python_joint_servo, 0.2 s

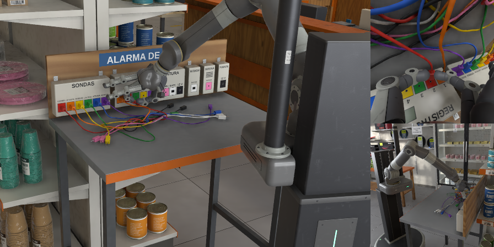R joints -6 47 34 94 -25 14 -65, 657 442 54, 33 51 -79, -34 85 41, 8, tips 0 -18 157, 30 125 156, 0 14 159, -30 126 156. Torso joints 728. Camera -1175 636 687, 91 -20 -36, -20 -98 4
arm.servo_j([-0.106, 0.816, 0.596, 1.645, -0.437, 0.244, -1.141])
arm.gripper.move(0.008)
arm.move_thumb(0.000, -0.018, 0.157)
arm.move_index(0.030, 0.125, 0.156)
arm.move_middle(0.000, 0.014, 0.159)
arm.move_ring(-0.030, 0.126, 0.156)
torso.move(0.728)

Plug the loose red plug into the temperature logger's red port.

arm.servo_j([-0.114, 0.831, 0.592, 1.615, -0.442, 0.251, -1.145])
arm.gripper.move(0.000)
arm.move_thumb(0.000, 0.003, 0.143)
arm.move_index(0.030, 0.125, 0.155)
arm.move_middle(0.000, -0.018, 0.135)
